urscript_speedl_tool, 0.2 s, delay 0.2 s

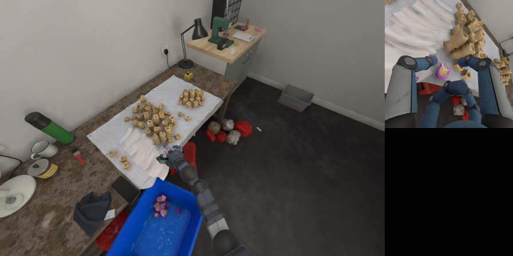R -142 718 319, -51 56 66, 79 0 61, 66, tips 0 -41 147, 36 0 147, 0 41 147, 21 0 94. Base. Head -52 56. Camera 807, 0 83 56, 100 0 0

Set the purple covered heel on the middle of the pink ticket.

speedl(in_tool([-0.024, 0.015, 0.045, 0.02, -0.03, 0.00]), a=5)
rq_move(141)
set_thumb([0.000, 0.000, 0.000])
set_index([0.000, 0.000, 0.000])
set_middle([0.000, 0.000, 0.000])
set_ring([0.000, 0.000, 0.000])
set_base([0.000, 0.000, 0.00])
set_head([0.00, 0.00])
